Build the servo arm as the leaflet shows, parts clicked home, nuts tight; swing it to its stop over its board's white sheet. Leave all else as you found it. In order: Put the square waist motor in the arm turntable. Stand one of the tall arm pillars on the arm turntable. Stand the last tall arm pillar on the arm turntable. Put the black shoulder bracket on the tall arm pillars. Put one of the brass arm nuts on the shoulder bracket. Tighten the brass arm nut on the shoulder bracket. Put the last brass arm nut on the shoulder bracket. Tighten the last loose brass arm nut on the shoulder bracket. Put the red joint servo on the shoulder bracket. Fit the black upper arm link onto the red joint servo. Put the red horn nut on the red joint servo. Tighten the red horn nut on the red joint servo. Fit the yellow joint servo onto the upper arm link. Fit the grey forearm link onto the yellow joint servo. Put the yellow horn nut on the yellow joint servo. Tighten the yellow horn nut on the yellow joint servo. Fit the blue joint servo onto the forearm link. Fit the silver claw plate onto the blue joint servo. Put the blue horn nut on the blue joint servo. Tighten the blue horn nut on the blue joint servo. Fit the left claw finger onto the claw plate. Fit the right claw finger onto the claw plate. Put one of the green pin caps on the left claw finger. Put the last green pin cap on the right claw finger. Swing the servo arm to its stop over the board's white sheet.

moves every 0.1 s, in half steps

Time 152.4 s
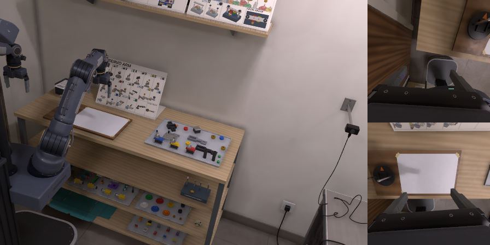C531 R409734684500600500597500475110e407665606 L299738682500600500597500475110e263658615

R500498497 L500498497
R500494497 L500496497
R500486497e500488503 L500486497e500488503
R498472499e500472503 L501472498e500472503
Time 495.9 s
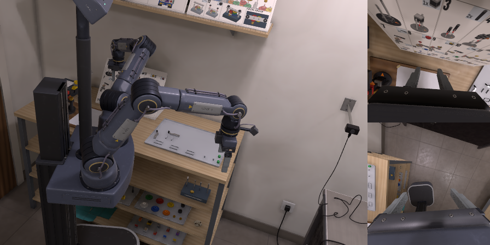C531 R561696510500600500500500400110e485626493 L431735733500600500598500482043e471651671

L599518475500490500500e554486463
L602516475501490498500e552490465
L599516475498490499500
L599518475498490499500
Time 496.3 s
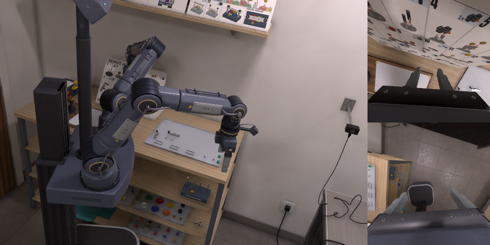C531 R561696510500600500500500400110e485626492 L450739729500600501599500489043e482648663

L599518475500490500500
L602518475500490500500
L602518475500490500500e550512465
L599516475501490498500e550516465
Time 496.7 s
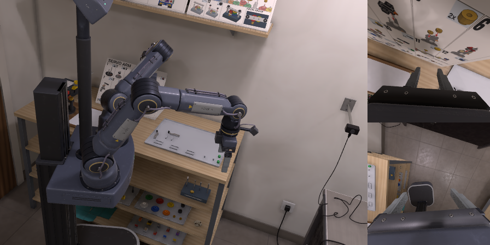C531 R561696510500600500500500400110e485626492 L475744723499600500600501498043e492649655

L602516475501488498500e547518465
L602516475498488499500e544520468
L599518475498490499500e542524472
L599518475501490498500e540526470
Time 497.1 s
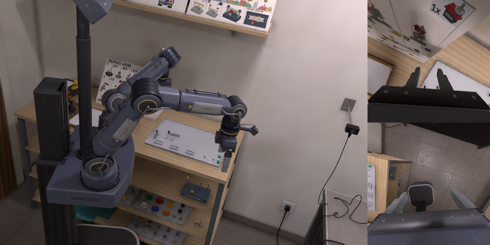C531 R561696510500600500500500400110e485626492 L498748718500600500600500507043e502654648

L602518475501490498500e540530470
L602516475500490500500
L601516477500490500500
L599518475501490498500
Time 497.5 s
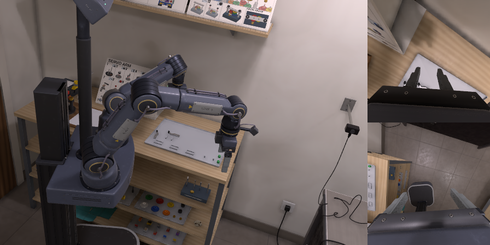C531 R561696510500600500500500400110e485626492 L521752713499600500599501515043e510661642

L599518475501490498500
L601516474498490499500e529548485
L602516475498490499500
L602518475501490498500
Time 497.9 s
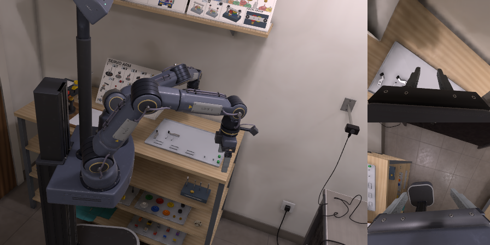C531 R561696510500600500500500400110e485626492 L543756707499600500598501522043e516670639

L595518477501490498500
L576522483501492498500
L553526487500494500500
L526522492
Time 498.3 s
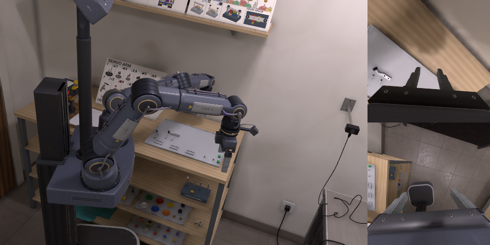C531 R561696510500600500500500400110e485626492 L561761703499600500596501528043e519681640

L507514498500498497500
L498506499
hold
hold
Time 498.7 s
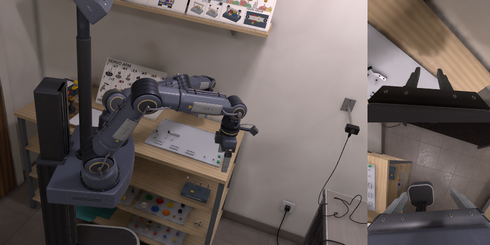C531 R561696510500600500500500400110e485626492 L562764703500600500596500529043e519682641

hold
hold
hold
L496496499
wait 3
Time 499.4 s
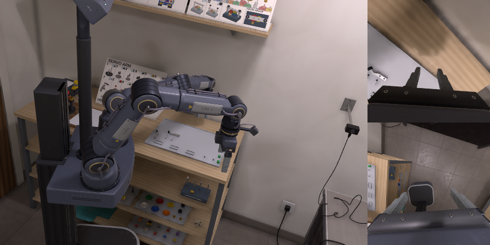C531 R561696510500600500500500400110e485626492 L561763703500600500596500529043e519682641

B500501495
B499504482
B498509464
B497512450
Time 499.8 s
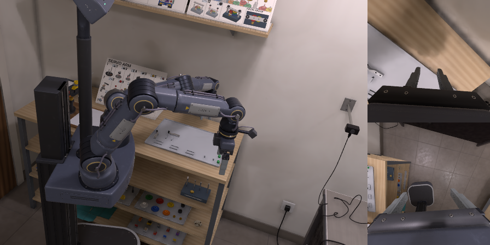C531 R559696506500600500497500400110e481626491 L566763699500600500597500526043e523682638

B497514443
B497513445
B498511453
B499507469
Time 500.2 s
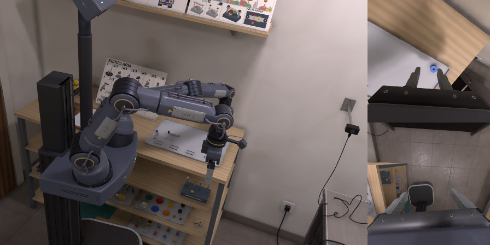C531 R547696490500600500479500402110e469626489 L589763679500600500600500508043e534682627

B499503486
hold
hold
hold
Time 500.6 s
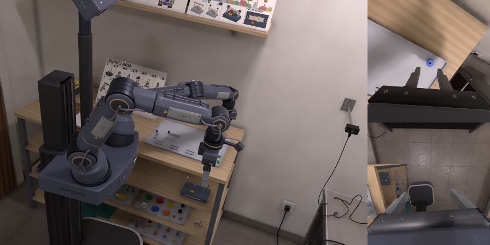C531 R545696488500600500477500403110e467626489 L591763676500600500600500505043e535682625

hold
L500514500500494500500
L503530500500488500496
L503538500500488500500
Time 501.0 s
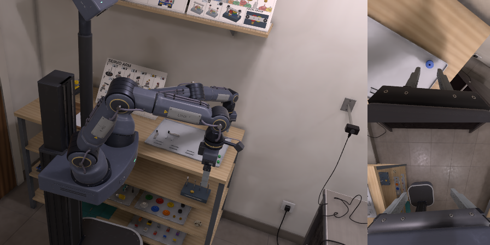C531 R545696488500600500477500403110e467626489 L592768676500600500599500511043e536685626

L503536500500490500500
L500528500500494500506
L498516499
L498504499
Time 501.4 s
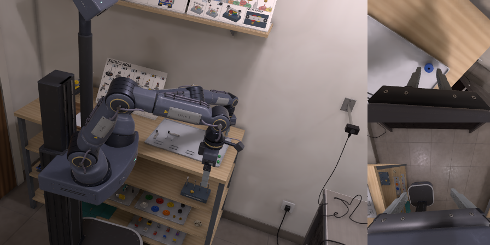C531 R545696488500600500477500403110e467626489 L592773676499600500599501515039e536689627

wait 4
L497498498
hold
hold
hold
L498512499
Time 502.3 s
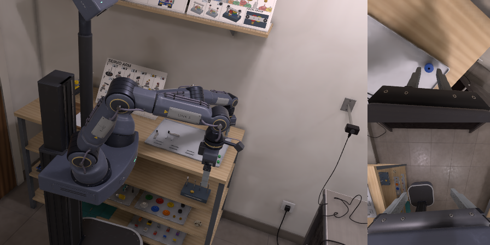C531 R545696488500600500477500403110e467626489 L592774676500600500599500514039e536690627

L498524499
L498522499
L498512499
L498504499
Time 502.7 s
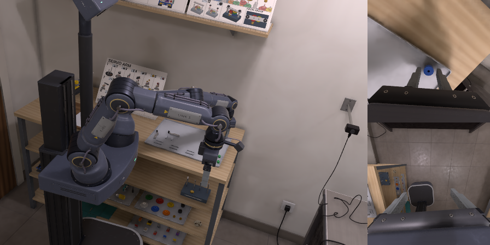C531 R545696488500600500477500403110e467626489 L593778676500600500599500514039e536693628

hold
hold
L497498500501500498475
hold
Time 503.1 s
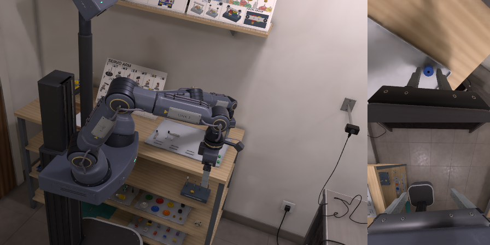C531 R545696488500600500477500403110e467626489 L593779676500600500599500514039e536693628

hold
hold
hold
hold
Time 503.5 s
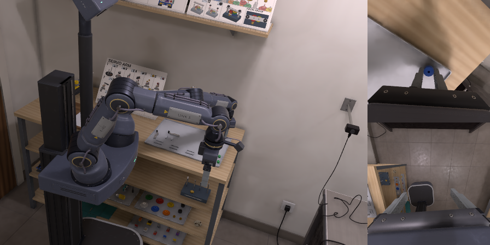C531 R545696488500600500477500403110e467626489 L593778676500600500599500514025e536693628

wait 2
L497488498
L496476499
L485462506500494500500
L469454517499488502500
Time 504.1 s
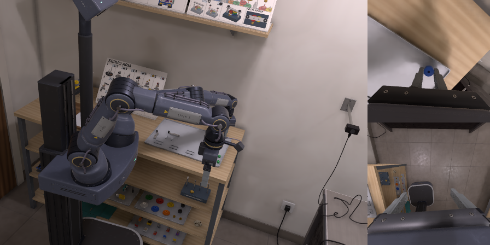C531 R545696488500600500477500403110e467626489 L592775676500600500599500515025e536689627

L448454531500478500500e496458492
L430464542500468500500
L423466544500464500500
L416466547500462500500
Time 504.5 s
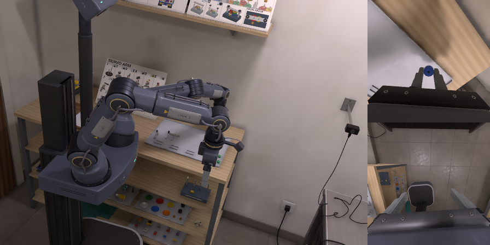C531 R545696488500600500477500403110e467626489 L578766685500600500593500537025e534678626

L419468544499462502500
L418466545500462503500e488472509
L417466542502464501500
L417468540500464500500
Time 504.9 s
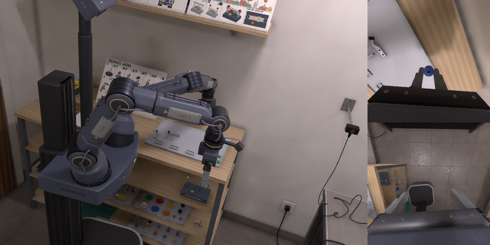C531 R545696488500600500477500403110e467626489 L561759695500600500579500562025e531670629

L417468540500462500500
L414466543500462500500
L415466538500464500500e485480519
L414468537499462502500
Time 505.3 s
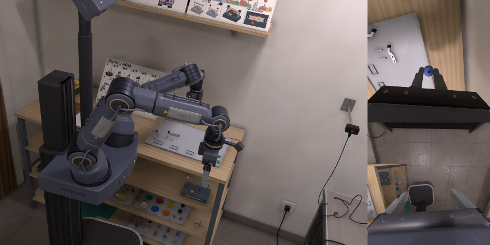C531 R545696488500600500477500403110e467626489 L543752704501600500558500581025e527664633

L416468534499462502500
L416468534502464501500
L413466534502462501500
L416468531500464500500e483490525
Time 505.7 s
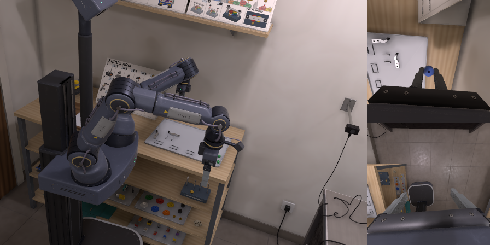C531 R545696488500600500477500403110e467626489 L525746712500600500533500594025e523659639

L413468532500464500500e484492528
L413468529500462500500e481490528
L414468527500462500500e478490531
L414468527500464500500e478494531
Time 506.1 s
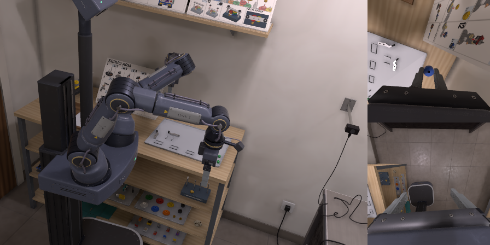C531 R545696488500600500477500403110e467626489 L508740718500600500509500600025e519657645

L412470526500464500500
L411472525500462500500
L412476523500462500500
L410478522502462501500
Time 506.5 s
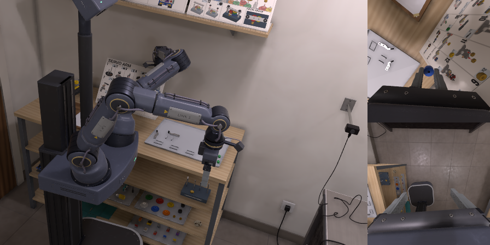C531 R545696488500600500477500403110e467626489 L488733725500600500477500597025e513656653

L410478522502464501500e472508539
L410478519500464500500e471510541
L411478518500464500500e467508543
L408478518500462500500e462508544
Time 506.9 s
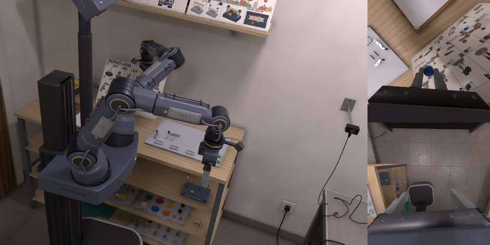C531 R545696488500600500477500403110e467626489 L468729729500600500451500587025e506657662

L411480515500462500500e460510542
L408478515500462500500e457510543
L409478514500464500500e453510542
L406478514502464501500e448512541
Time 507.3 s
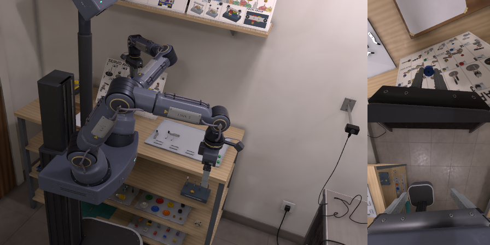C531 R545696488500600500477500403110e467626489 L449724733500600499428500569025e496659672

L410480512502464501500e448512538
L410480509500464500500e444512537
L408480508500464500500e439514537
L407478507502462501500e434516537
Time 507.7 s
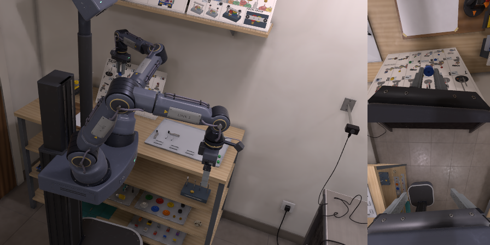C531 R545696488500600500477500403110e467626489 L431721736500600499413500550025e484662680

L407478507503462500500
L405478505501462498500
L406480504500464500500
L410482502502466501500
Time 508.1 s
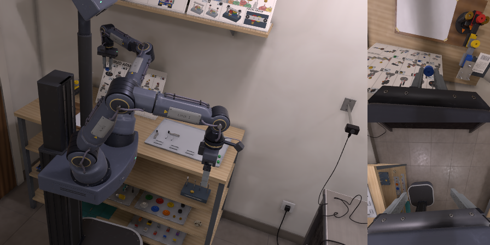C531 R545696488500600500477500403110e467626489 L409716738500600499402500520025e467665687

L426492501502472501500
L444504500500478500500e450522512
L470512500500488500500
L488512499
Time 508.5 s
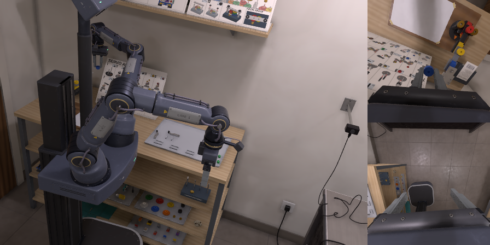C531 R545696488500600500477500403110e467626489 L397716738500600499400500504025e456669689

hold
L500500497
hold
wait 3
L501500498
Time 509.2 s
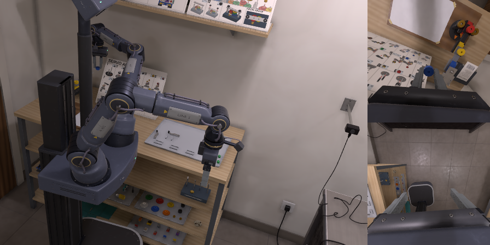C531 R545696488500600500477500403110e467626489 L397717738500600500400500503025e457669689

hold
hold
hold
B496501500
B483502499
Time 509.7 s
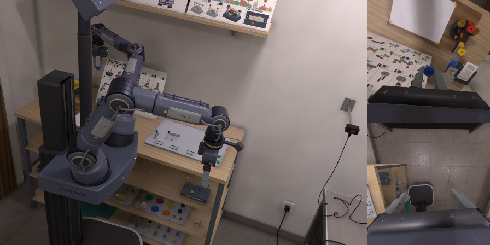C531 R545696488500600500477500403110e467626489 L397717738500600500400500503025e457669689

B467503499
B456505500
B455505500
B460504500
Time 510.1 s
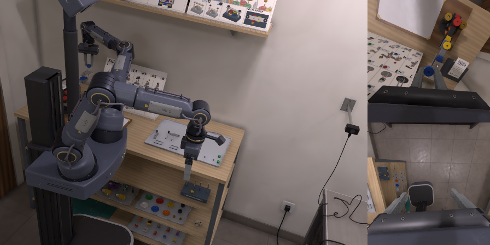C531 R527695494500600500476500403110e450626495 L380718744500600500400500504025e440669695

B473503500
hold
hold
hold
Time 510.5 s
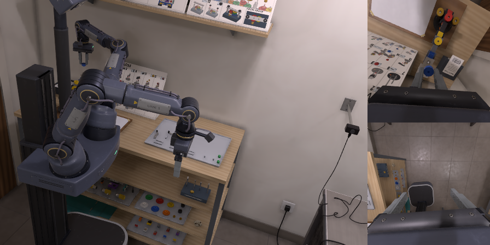C531 R522696496500600500476500403110e444626497 L374717746500600500400500504025e435669697

hold
hold
hold
hold
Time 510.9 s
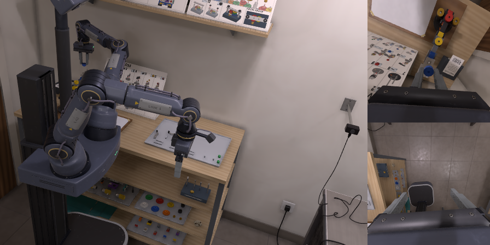C531 R522695496500600500476500403110e444626497 L374717746500600500400500504025e434669697

L498514499
L496532499
L497540500
L498536499
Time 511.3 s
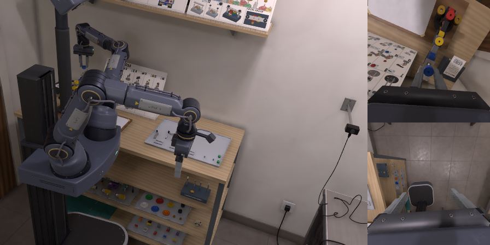C531 R522696496500600500476500403110e444626497 L374722747500600500400500504025e435671698

L500526497
L498514499
L498506499
hold
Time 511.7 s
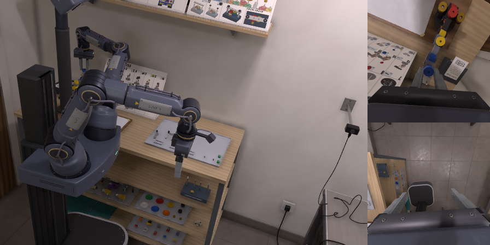C531 R522696496500600500476500403110e444626497 L374727747500600500400500504025e436673699

hold
hold
hold
L497498498
hold
L497498498
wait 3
L498502499
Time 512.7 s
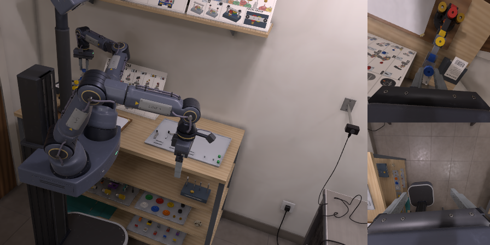C531 R522696496500600500476500403110e444626497 L374727747500600500400500504025e435673699

L498506499
L498508499
L498508499
L498508499
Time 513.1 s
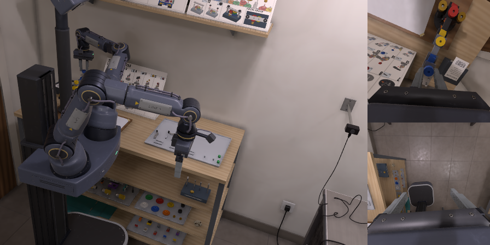C531 R522696496500600500476500403110e444626497 L374729747500600500400500504025e436674699

L498506499
L498506499
L498506499
L500504497
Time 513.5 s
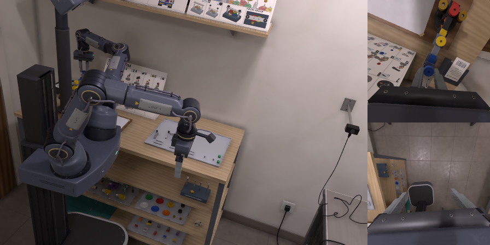C531 R522696496500600500476500403110e444626497 L374731747500600500400500504025e436674699

L500504497
hold
hold
L497500498500544500500e499504502
L497500498500586500500
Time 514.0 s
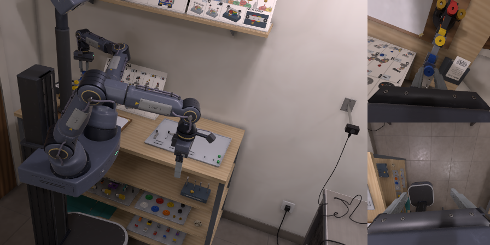C531 R522696496500600500476500403110e444626497 L374731747500600500401500516025e436675699

L497500498500602500500
L497498498500604500500
L497498498500604500500e500494497
L498500499500604500500
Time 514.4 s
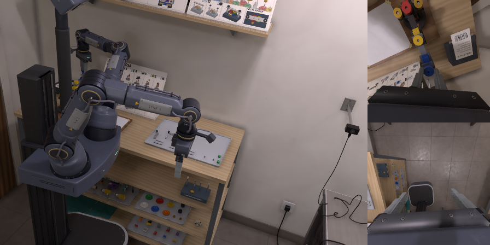C531 R522696496500600500476500403110e444626497 L374731747500600500440500580025e435672698

L500500497500606500500
L498500499500606500500
L498500499500602500500e497494498
L497500498500604500500
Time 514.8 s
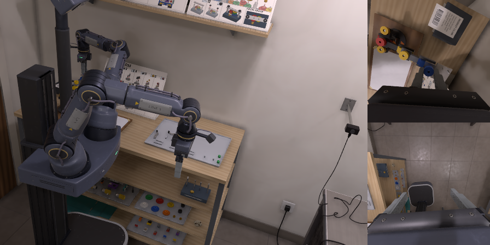C531 R522696496500600500476500403110e444626497 L374731747500600500515500599025e434670698

L498500499500604500500
L498500499500606500500e497490498
L497498498501602498500
L498500499501604498500
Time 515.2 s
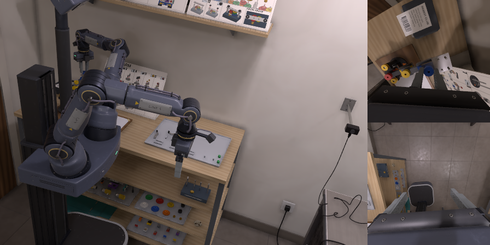C531 R522695496500600500476500403110e444626497 L374731747500600500580500559025e433667697

L498500499500604500500e498492496
L500500497500602500500
L498500499500602500500
L498500499500604500500
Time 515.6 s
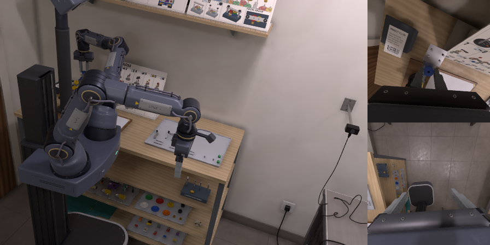C531 R522696496500600500476500403110e444626497 L374731747500600500600500496025e432665696

L498500499500604500500e496490495
L498500499500602500500
L498500499500602500500
L498500499501604498500
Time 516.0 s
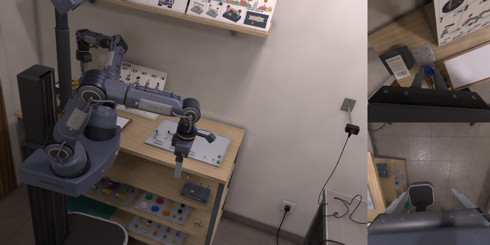C531 R522696496500600500476500403110e444626497 L374731747500600499568500426025e431662695

L498500499501602498500e496490495
L498500499503606500500
L498500499502602501500
L498500499500596500514
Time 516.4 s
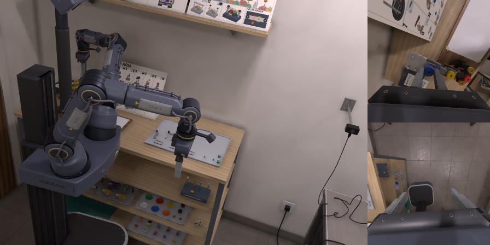C531 R522696496500600500476500403110e444626497 L374731747500600500487500401025e429659693

L498500499501562498509
hold
hold
L498500499500500500500
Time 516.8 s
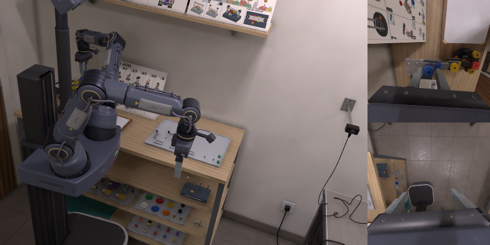C531 R522696496500600500476500403110e444626497 L374731747500600500461500408034e428658693

hold
L498496496500492500500
L498496496500456500500e508508503
L498496499500418500500
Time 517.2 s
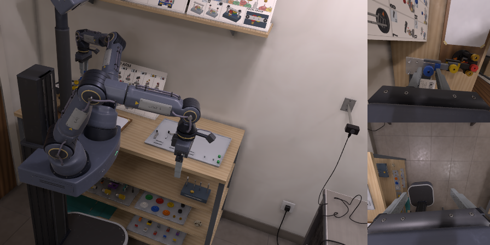C531 R522696496500600500476500403110e444626497 L374731747500600500474500403034e429659693

L500498500500400500500
L498498499500396500500
L498500496500396500500e510514507
L498498496500396500500
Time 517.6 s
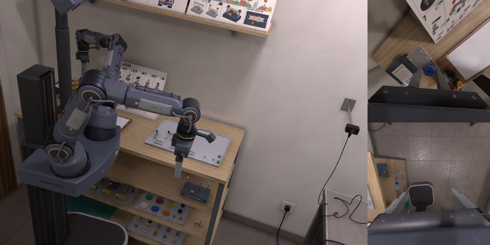C531 R522695496500600500476500403110e444626497 L374731747500600500548500413034e431662694

L498500499500396500500
L498498499500396500500e510516507
L498498499500398500500
L500500497500398500500
